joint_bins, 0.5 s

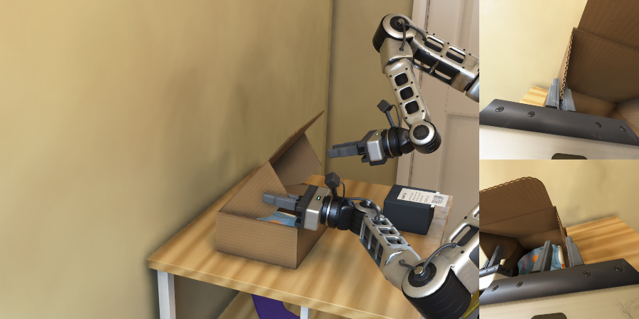R joints 118 10 -128 137 -142 105 144, 429 -100 205, 94 -19 -29, -20 -98 -1, 27. L joints 42 35 -73 109 -46 -62 96, 552 91 153, 99 -11 9, -11 -99 7, 3. Torso joints 357. Base. Camera 337 1217 652, 23 -91 -34, -97 -24 0

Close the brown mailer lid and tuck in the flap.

160 168 194 111 228 79 49 94 128 128 128 128 128 128 128 11 128 128 128 128
